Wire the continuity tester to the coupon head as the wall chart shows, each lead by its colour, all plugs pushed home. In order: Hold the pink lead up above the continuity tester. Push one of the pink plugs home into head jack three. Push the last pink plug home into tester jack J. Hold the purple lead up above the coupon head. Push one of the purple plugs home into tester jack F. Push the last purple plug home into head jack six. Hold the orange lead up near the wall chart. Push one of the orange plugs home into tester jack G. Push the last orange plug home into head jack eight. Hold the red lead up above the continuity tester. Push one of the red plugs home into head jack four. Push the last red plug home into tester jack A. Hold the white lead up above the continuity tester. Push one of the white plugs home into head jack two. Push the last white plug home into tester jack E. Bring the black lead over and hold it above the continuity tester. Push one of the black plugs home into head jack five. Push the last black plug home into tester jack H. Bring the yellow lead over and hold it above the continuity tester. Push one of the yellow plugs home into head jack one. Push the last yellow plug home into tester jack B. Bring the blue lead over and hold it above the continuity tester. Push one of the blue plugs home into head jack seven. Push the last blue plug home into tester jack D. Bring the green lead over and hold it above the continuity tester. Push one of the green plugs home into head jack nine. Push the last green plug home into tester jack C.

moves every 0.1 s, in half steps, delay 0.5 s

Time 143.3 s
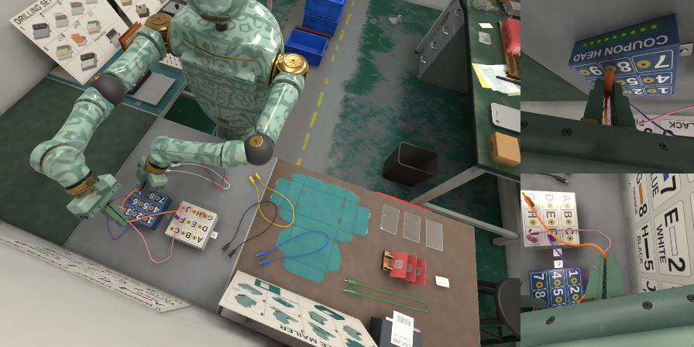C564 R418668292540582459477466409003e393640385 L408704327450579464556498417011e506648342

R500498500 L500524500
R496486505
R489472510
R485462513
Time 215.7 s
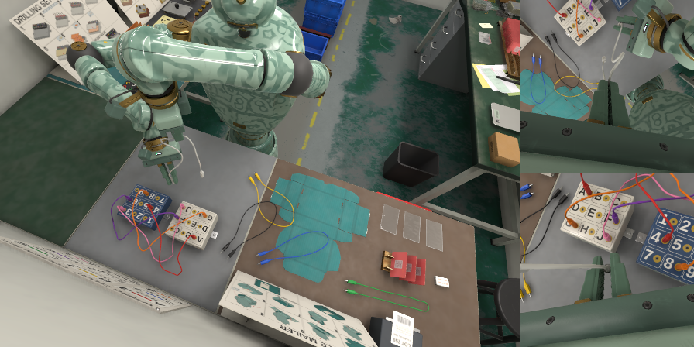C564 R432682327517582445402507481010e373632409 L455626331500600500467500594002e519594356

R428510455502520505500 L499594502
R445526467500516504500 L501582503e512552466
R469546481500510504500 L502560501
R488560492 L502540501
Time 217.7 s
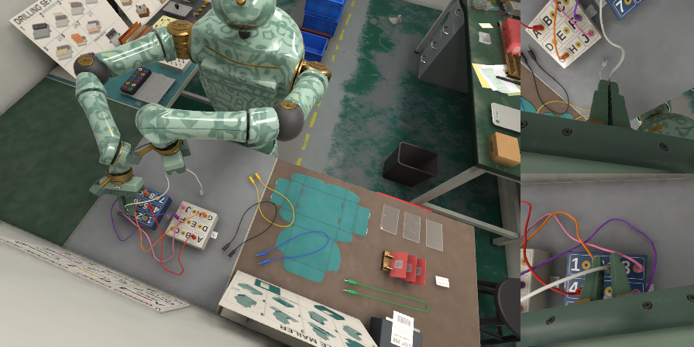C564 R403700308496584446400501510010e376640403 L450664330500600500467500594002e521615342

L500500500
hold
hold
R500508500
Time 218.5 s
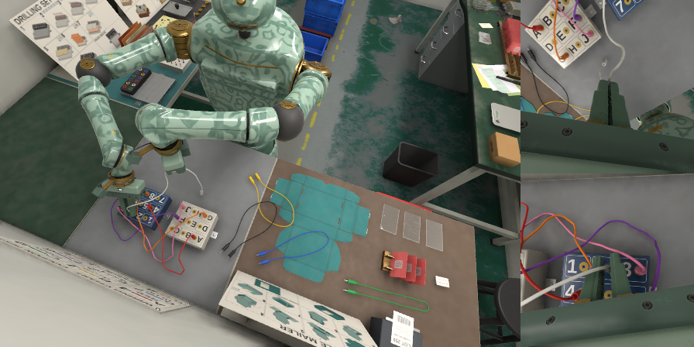C564 R403702308496583445400501510010e376642403 L450664330500600500467500594002e521615342

R502524501
R500522500
hold
hold
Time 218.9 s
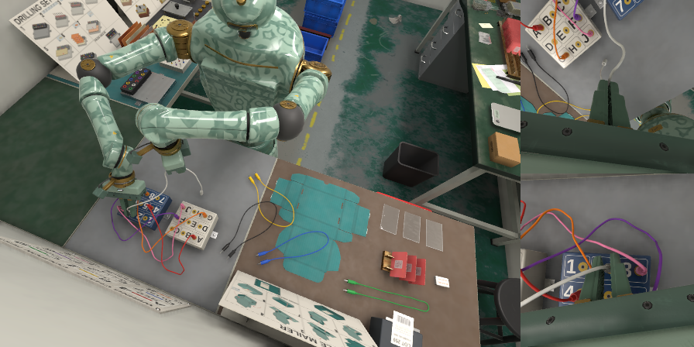C564 R403704308496583444400501510010e376643403 L450664330500600500467500594002e521615342

R500514500
R500508500
R500502500
R500498500
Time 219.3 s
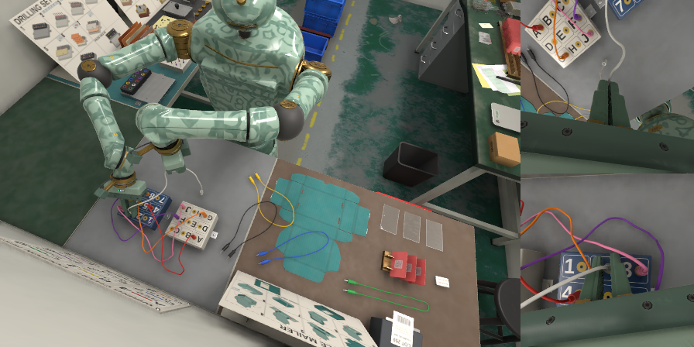C564 R403705308496583444400501510010e376644403 L450664331500600500467500594002e521615342

R500494500
hold
hold
R502494501499500502511
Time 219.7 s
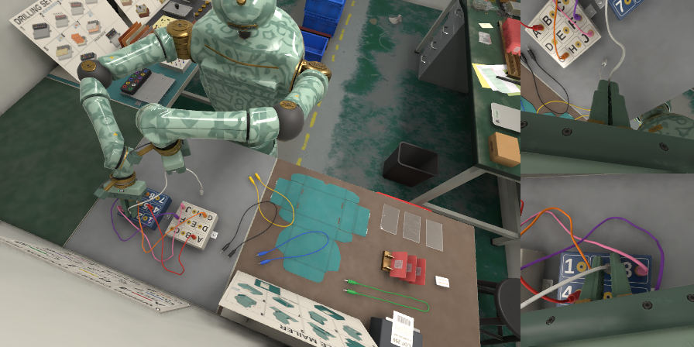C564 R403705308496583445400501510010e376644403 L450664330500600500467500594002e521615342

hold
R501496503
hold
R501490507
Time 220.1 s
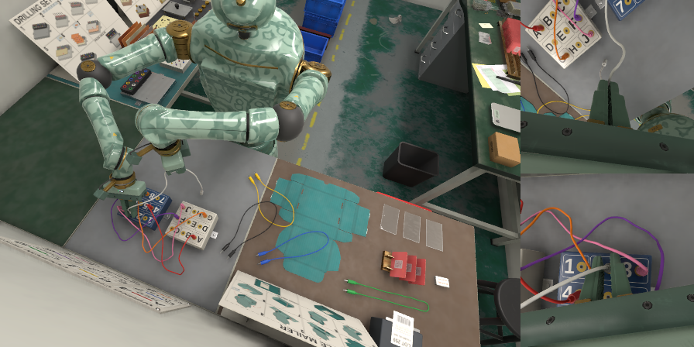C564 R403705307496584445400502510010e376643403 L450664330500600500467500594002e521615342

R502470519
R504446535
R505426551
R513424566501498498500
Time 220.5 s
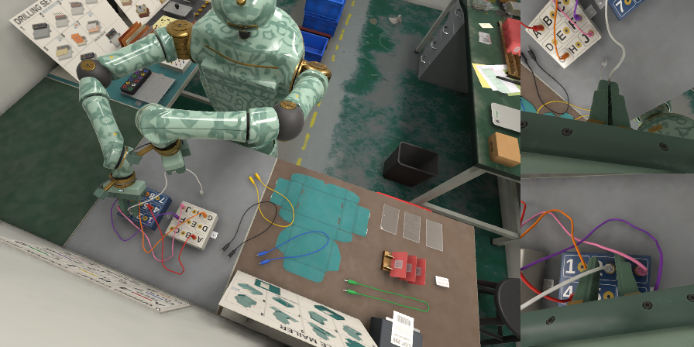C564 R403704308495583445400501510021e376643403 L450664330500600500467500594002e521615342

R526440581501494498500
R541462592498490499500
R555480599498484499500
R565492601498480499500
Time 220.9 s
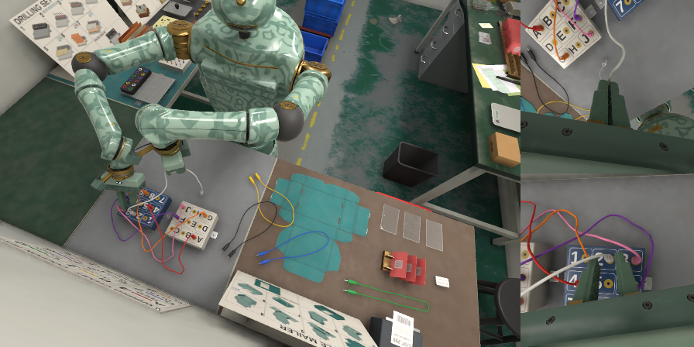C564 R403693314495583445400501510021e373637409 L450664330500600500467500594002e521615342

R568494600498480499500
R571498595498480499500e491492533
R575502581498476499500
R583510554498472499500
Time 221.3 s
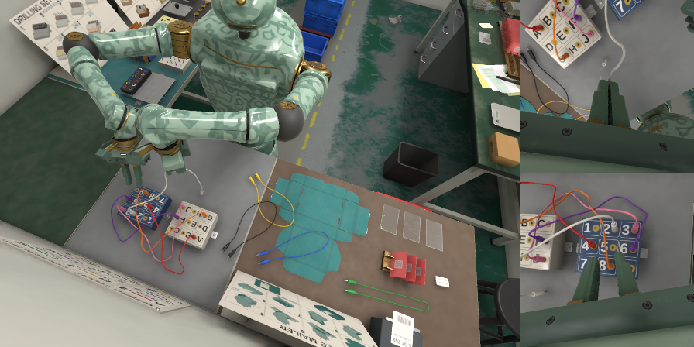C564 R413684336501582443400501500021e366632422 L450664330500600500467500594002e521615342

R591522518498470499500
R594532489496468498500
R592540473496468498500
R573542468496476500500
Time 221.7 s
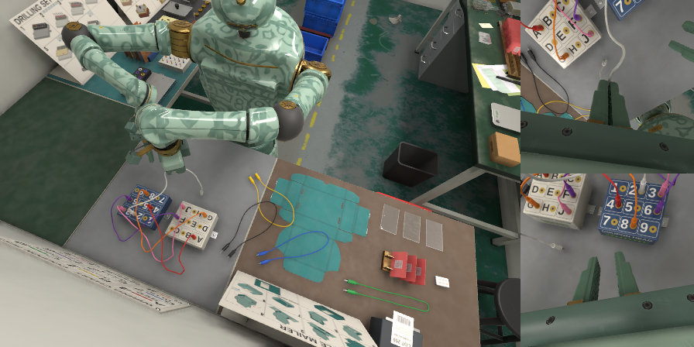C564 R426684353509581442401501486021e364631429 L450664330500600500467500594002e521615342

R543538474497488501500
R519528482498494499500
hold
hold
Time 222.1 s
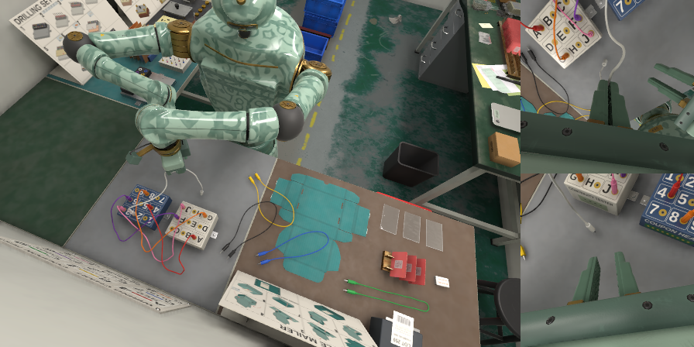C564 R446690353522579443407500464021e369634415 L450664330500600500467500594002e521615342

hold
R502500501
R505508494501500503513
R510524483502500510500
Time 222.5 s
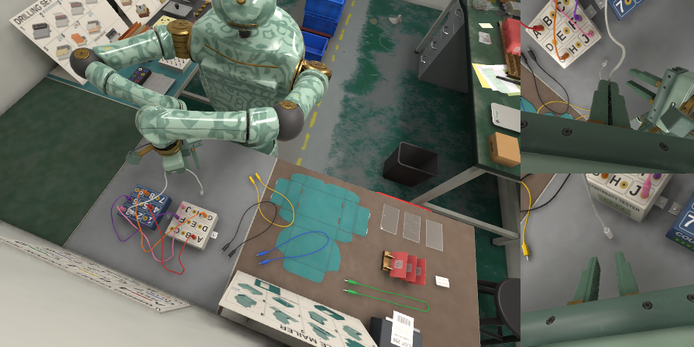C564 R452696349525579444409500459021e373638409 L450664330500600500467500594002e521615342

R514540469503500517500
R519552458504500520500
R519550456503500517500
R515540458503502512500
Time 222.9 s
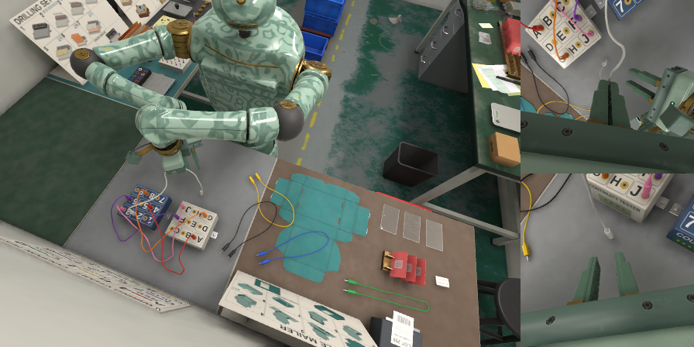C564 R452698347524579444409499459034e373638408 L450664330500600500467500594002e521615342

R511528463
R509520467
R505512476
R502504490
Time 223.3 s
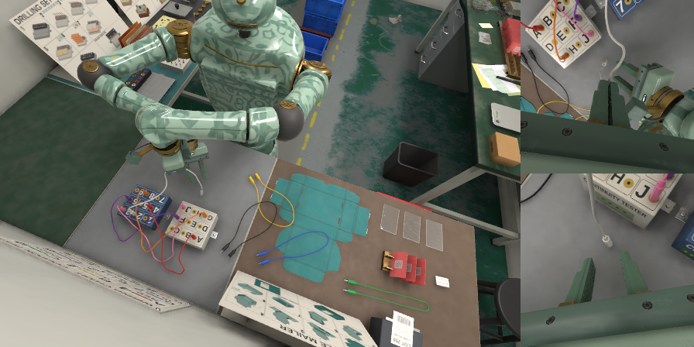C564 R456707340515583446410489458034e383640396 L450664330500600500467500594002e521615342

hold
R502498501
hold
R500500500500500500466
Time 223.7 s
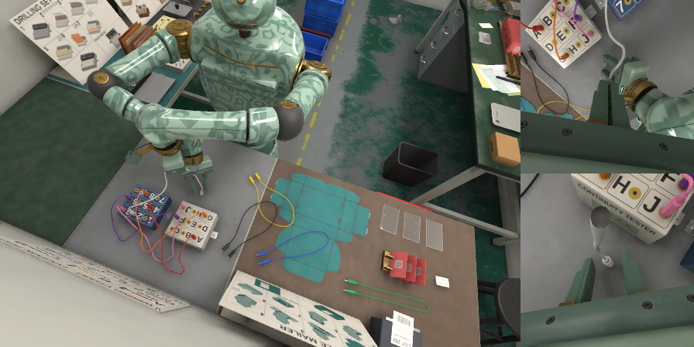C564 R458712332512584447410487459034e388643391 L450664330500600500467500594002e521615342

hold
hold
hold
hold
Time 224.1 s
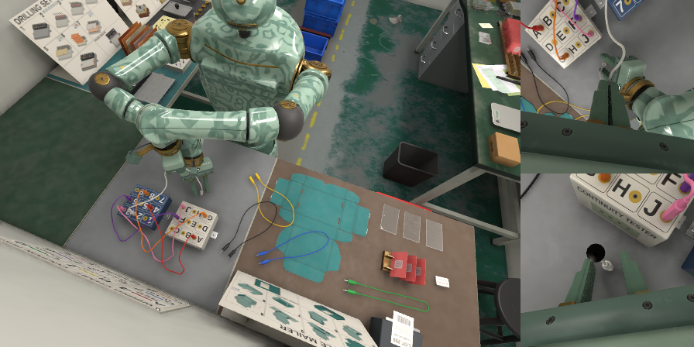C564 R458712332512584447410487459032e389643391 L450664330500600500467500594002e521615342

hold
R500474500 L508486482496500503500
R499446497498502499500 L514472460492500507500
R498420490497510496500 L507454437488500512500
R495406482496516494500 L492446417483500517500
R493402477497516492500 L487462399478500523500
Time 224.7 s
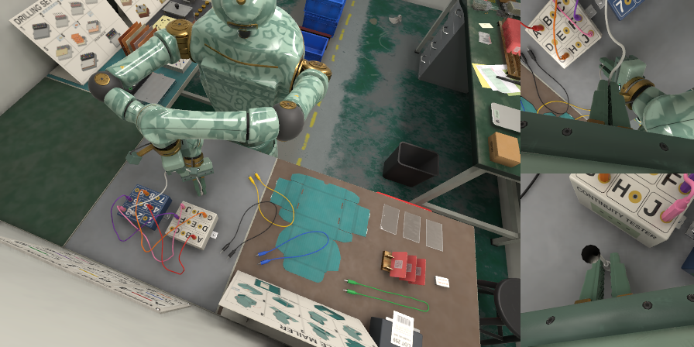C564 R458712332512584447410487459010e389643391 L450664330500600500467500594002e521615342

R492406470497518492500 L489486391475500526500
R490424456497518492500 L483508386474500528500
R487444439495518491500 L472522385473498529500
R482470421493520490500 L461522394474498528500
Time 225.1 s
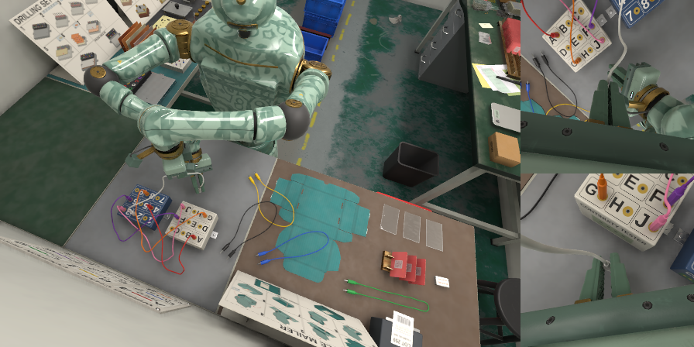C564 R458699330511583445408488464010e388634392 L451657320494600493467504594002e524612342

R481488409493520492500 L458514405476500524500
R482506416494518493500 L460512426479500521500
R485520433495514496500 L461518446483500517500
R492544461497508496500 L464522474490500511500
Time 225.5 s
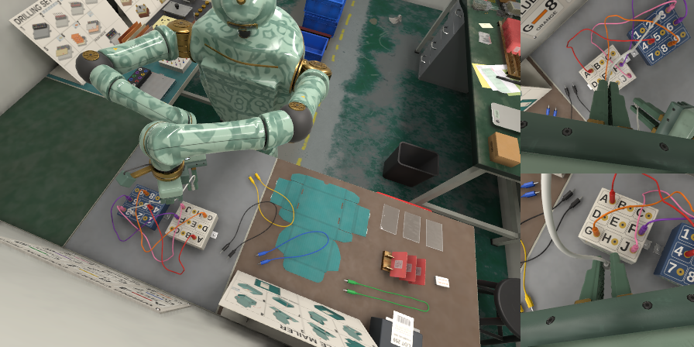C564 R456681322509581442403494476010e389627392 L448655296476594476466514593002e525618339

R496562485 L466526497
R498562499 L467528509
R501550503 L467526513
R501528503 L480516510
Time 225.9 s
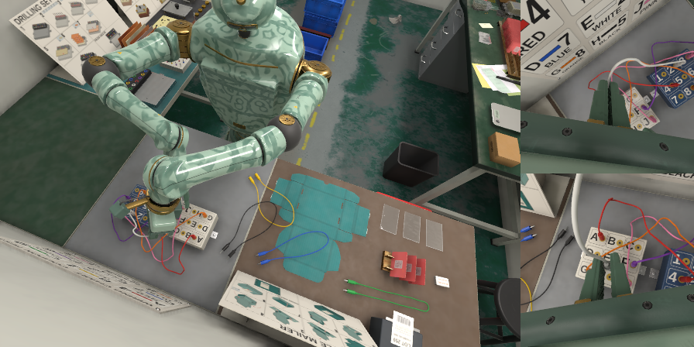C564 R451681303505579438400500491010e396631387 L439660276461584462462523590002e518626340

hold
R501500503
hold
hold
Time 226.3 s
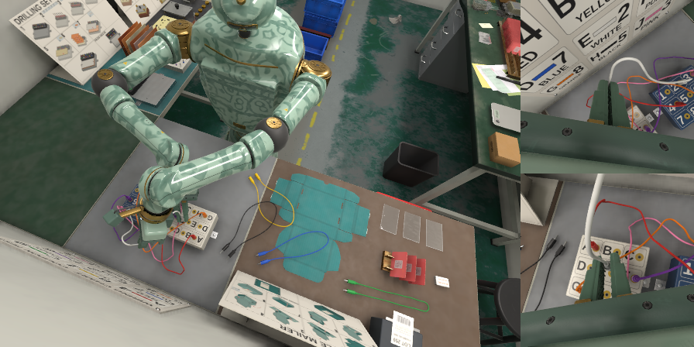C564 R451692300505578438400501493010e397639385 L433665276459582460462524589002e511630343

hold
R503508504
R506516507
R506518507497500501500
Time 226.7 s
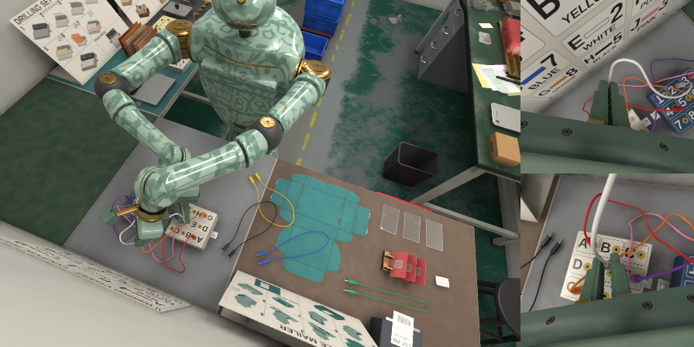C564 R451694301505578438400501492010e397639385 L431667277459582460462524589002e510631343

R503516504
R501514503
R501514503
hold
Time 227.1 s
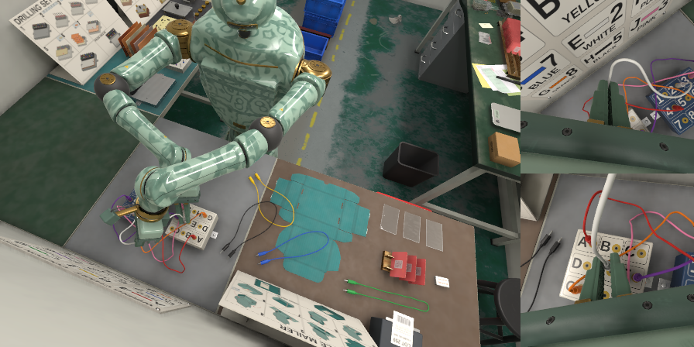C564 R451696301505578438400501493010e397640385 L431667277459582460462524589002e510631343

hold
R500506500
hold
hold
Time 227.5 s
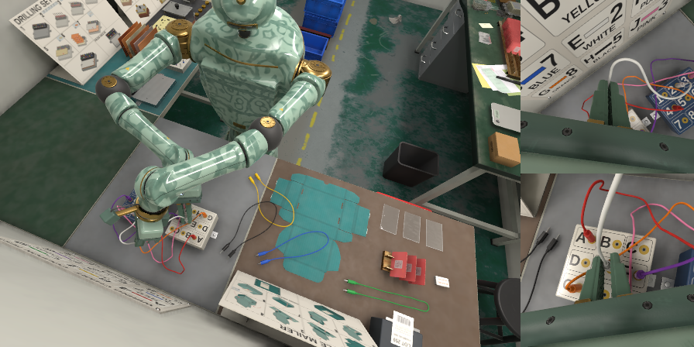C564 R451699302505577437400500493010e397642385 L431666277459582460462524589002e510631343

R500504500 L502498501500500500528
R500508500
R500514500
R500518500
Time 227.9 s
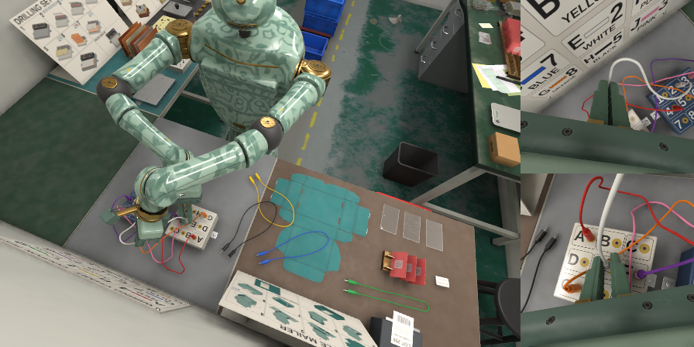C564 R451700302505577437400500493010e397642385 L431667277459582460462524589002e510631343

R502524501
R500526500 L500498500
R500524500e503520499 L504486502
L510472507
R500516500504500500500 L514464513
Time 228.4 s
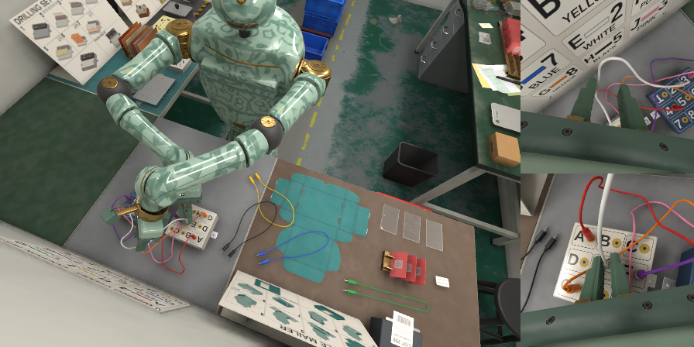C564 R451700302505577436400500493010e397643385 L431666277459582460462524589030e510630343

L516460514
R500510500 L515460511500500500500
R500504500 L511464510
R500498500 L508480506
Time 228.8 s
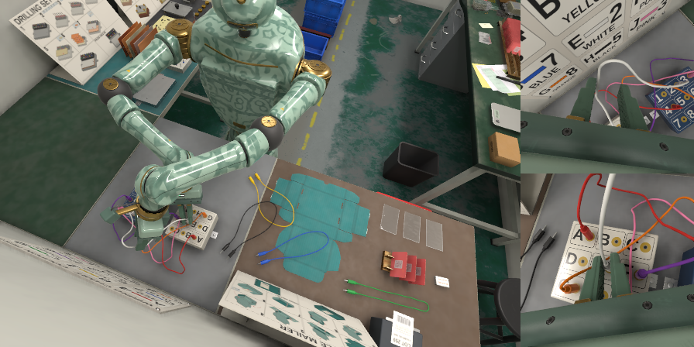C564 R451702302505576436400500493010e396645385 L432663278459582460462524589030e512629342

R502496501 L503492504
R502494501
hold
hold
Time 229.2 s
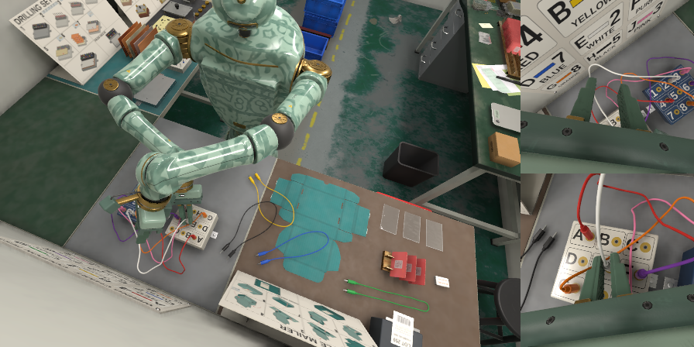C564 R451702302505577437400500492010e396645385 L435655281459582460461524589030e518623340

hold
hold
L501500503
L500500504
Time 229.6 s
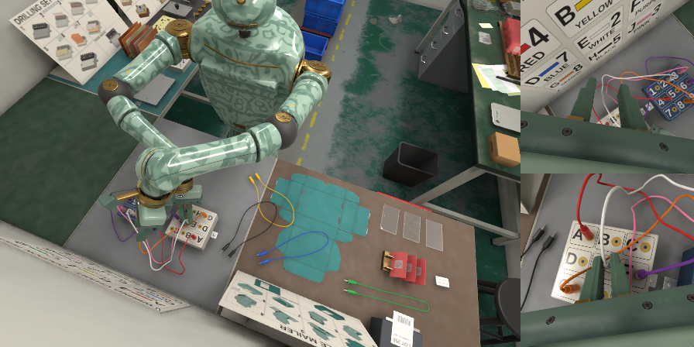C564 R451702302505578437400500493010e397644385 L435654281459582460462524589030e518623340

hold
hold
hold
hold
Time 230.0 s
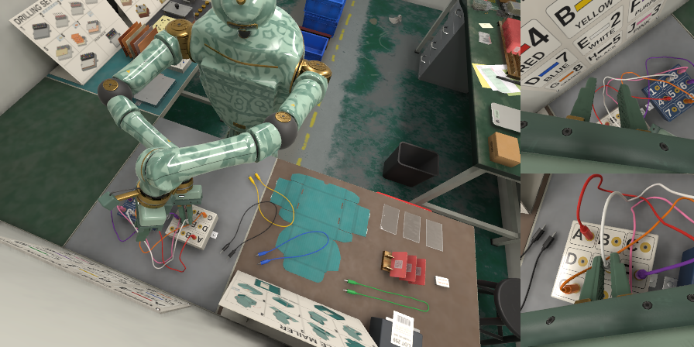C564 R451702302505578438400500493010e397644385 L435654281459582460462524589030e518623340

hold
hold
R501494503498500499511
hold
